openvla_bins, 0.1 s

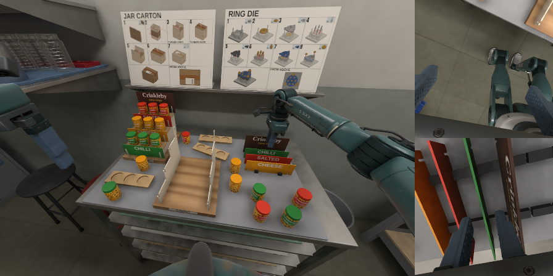R 283 20 628, 0 81 58, 14 -58 81, 28. L -304 39 234, 0 81 59, 100 -2 3, 110. Base. Head -2 36. Camera 500, 0 -81 -59

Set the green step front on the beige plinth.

128 136 133 128 129 128 66 128 128 128 128 128 128 255 128 128 128 128 128
